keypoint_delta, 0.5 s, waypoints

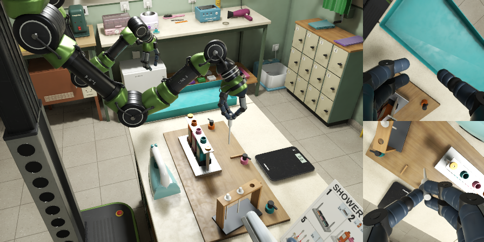R 158 632 890, 0 100 0, -86 1 52, 0, tips 0 -8 146, 12 9 147, -12 8 147. L -175 704 1448, 0 100 0, 58 -1 82, 36, tips 0 27 145, 12 -26 147, -12 -26 147. Base. Camera 1006, -2 59 81, 100 3 0

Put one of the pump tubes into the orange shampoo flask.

R402548687502500504499501497t500503499i500498499m500498499 L500500500502500504497500496t500500500i500500500m500500500 B500500500
